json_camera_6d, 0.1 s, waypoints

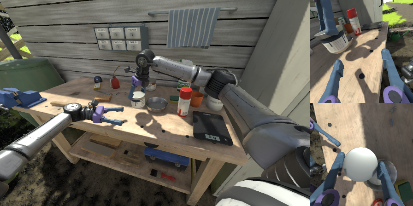R -101 -52 592, -30 65 70, 63 -42 65, 84. L -180 66 546, 95 11 30, 20 54 -82, 100. Camera 416, 0 -84 -54
{"right": {"position": [-0.101, -0.052, 0.592], "rotation": [-0.717, -0.637, 0.284, 0.631, -0.419, 0.653], "gripper": 0.084}, "left": {"position": [-0.180, 0.066, 0.546], "rotation": [0.248, -0.837, -0.488, 0.196, 0.536, -0.821], "gripper": 0.100}}

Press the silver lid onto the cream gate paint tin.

{"right": {"position": [-0.117, -0.078, 0.643], "rotation": [-0.568, -0.718, 0.402, 0.789, -0.337, 0.514], "gripper": 0.064}, "left": {"position": [-0.181, 0.067, 0.545], "rotation": [0.243, -0.842, -0.481, 0.197, 0.529, -0.826], "gripper": 0.100}}
